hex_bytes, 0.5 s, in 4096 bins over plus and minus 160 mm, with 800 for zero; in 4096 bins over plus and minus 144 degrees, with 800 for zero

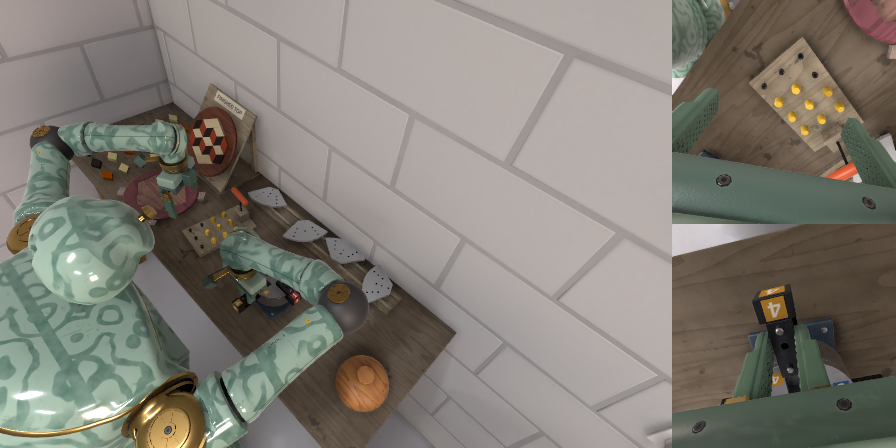R -141 887 510, 0 100 0, -74 -1 68, 20. L -350 800 757, -1 100 0, 23 0 97, 110. Base. Camera 992, 8 75 66, 99 -10 0

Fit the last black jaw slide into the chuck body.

6748197FF7FE801814FFF800800800800800800000800800800
